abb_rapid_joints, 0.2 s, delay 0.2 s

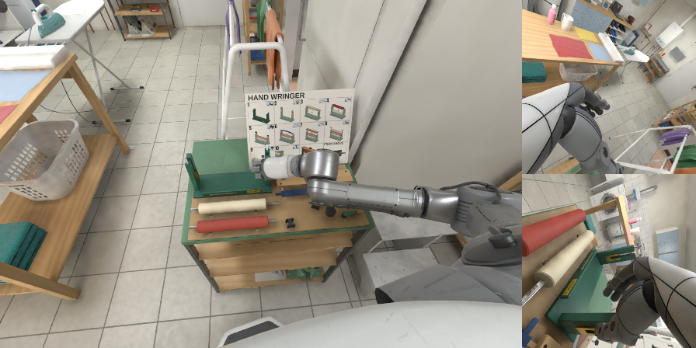R joints 21 54 -54 116 18 -29 -12, 592 -195 134, 62 -5 -78, 21 97 10, 44, tips 14 21 134, 25 81 136, 7 81 135, -12 82 131. L joints 64 82 -22 120 -108 80 -41, 590 238 644, 61 -69 -39, -58 -72 37, 104, tips 9 10 133, 25 -112 135, 6 -113 135, -11 -113 131. Torso joints 884. Base. Head -17 52. Camera 127 -22 756, 59 -18 -79, -29 -96 0
T_ROB_R: MoveAbsJ [20.7,54.4,-54.2,115.7,18.4,-29.5,-12.5], vmax, fine, tool0;
T_ROB_R: g_MoveTo 44.3;
T_ROB_R: Set_thumb [13.6,20.5,134.5];
T_ROB_R: Set_index [24.6,80.9,135.6];
T_ROB_R: Set_middle [6.6,81.2,135.1];
T_ROB_R: Set_ring [-11.6,81.7,131.3];
T_ROB_L: MoveAbsJ [64.5,81.8,-22.0,119.7,-107.7,79.6,-40.6], vmax, fine, tool0;
T_ROB_L: g_MoveTo 103.7;
T_ROB_L: Set_thumb [8.8,9.9,133.1];
T_ROB_L: Set_index [24.9,-112.5,134.8];
T_ROB_L: Set_middle [6.5,-112.5,135.3];
T_ROB_L: Set_ring [-11.4,-113.3,131.3];
Set_torso [883.8];
Set_base [0.0,0.0,0.0];
Set_head [-17.1,51.7];

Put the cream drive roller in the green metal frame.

T_ROB_R: MoveAbsJ [16.0,46.8,-47.5,115.5,17.4,-35.7,-1.6], vmax, fine, tool0;
T_ROB_R: g_MoveTo 52.5;
T_ROB_R: Set_thumb [13.3,16.6,134.4];
T_ROB_R: Set_index [24.5,85.0,135.6];
T_ROB_R: Set_middle [6.6,86.2,135.1];
T_ROB_R: Set_ring [-11.6,86.7,131.3];
